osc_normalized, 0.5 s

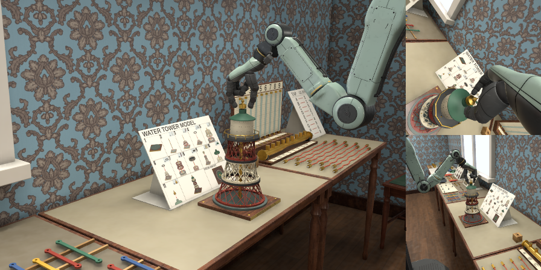R 551 -20 1131, 2 -19 -98, 97 24 -2, 21, tips 20 28 149, 20 84 150, 8 52 89, -13 48 80. Base. Camera -192 1256 1348, 57 -79 -22, -81 -58 1

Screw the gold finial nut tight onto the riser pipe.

[0.001, -0.007, -0.004, 0.263, 0.032, -0.009, 0.65, 0.000, 0.000, 0.000, 0.000, 0.000, 0.000, 0.000, 0.000, 0.000, 0.000, 0.000, 0.000, 0.000, 0.000, 0.000]
